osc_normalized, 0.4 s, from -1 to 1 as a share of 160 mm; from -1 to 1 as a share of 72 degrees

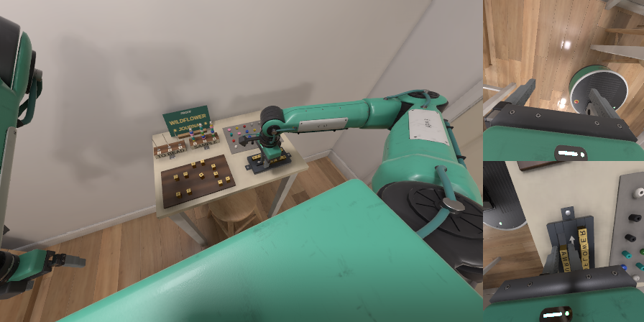R 435 -278 35, 0 -1 -100, 100 -7 0, 20. L 344 420 33, 0 0 -100, 0 -100 0, 110. Base. Head -24 53. Camera 122 -32 562, 54 -25 -80, -41 -91 0

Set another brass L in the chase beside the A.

[-0.014, 0.232, 0.197, 0.003, 0.001, 0.238, 0.64, -0.002, -0.001, 0.002, 0.000, 0.000, 0.000, -1.00, 0.000, 0.000, 0.000, 0.000, 0.000]
